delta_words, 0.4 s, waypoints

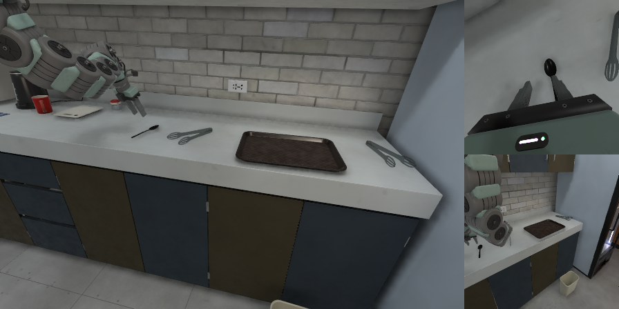R -452 340 1078, 20 90 38, 89 0 -46, 50. Base. Camera 438, 2 46 89, 100 -4 0

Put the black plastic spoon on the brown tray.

R right 1 down 59 near 3 tipaway 0
